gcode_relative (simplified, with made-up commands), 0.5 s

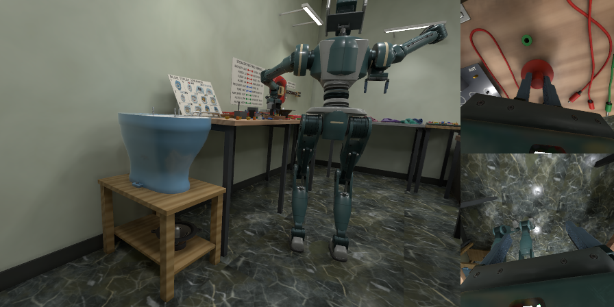R 348 -296 1025, 0 0 -100, 0 -100 0, 110. L 563 401 847, -1 0 -100, 62 -79 0, 23. Base. Camera -1485 215 846, 95 25 -18, 27 -96 5

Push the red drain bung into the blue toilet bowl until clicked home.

T2 G91 G1 X-7.6 Y6.3 Z41.9 A0.0 B0.0 C-0.3 S9.3
